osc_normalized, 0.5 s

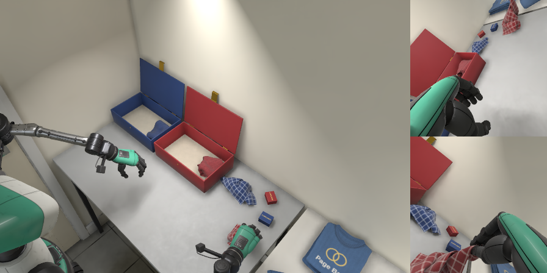R 623 -350 145, 61 8 -79, 78 10 62, 0, tips 15 40 125, 22 49 125, 4 47 126, -13 47 122, -27 49 109. L 503 144 165, 0 1 -100, -81 59 0, 41, tips 15 -19 124, 21 -75 126, 4 -75 126, -12 -75 121, -28 -77 109. Base. Camera 135 -602 1205, 50 47 -73, 67 -74 -1

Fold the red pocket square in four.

[-0.057, 0.121, 0.299, -0.020, 0.125, 0.004, 1.00, 0.000, 0.000, 0.000, 0.000, 0.000, 0.000, 0.000, 0.000, 0.000, 0.000, 0.000, 0.000, 0.000, 0.000, 0.000, 0.000, 0.000, 0.000, 0.000, 0.000, 0.000, 0.16, 0.000, 0.000, 0.000, 0.000, 0.000, 0.000, 0.000, 0.000, 0.000, 0.000, 0.000, 0.000, 0.000, 0.000, 0.000, 0.000, 0.000, 0.000]
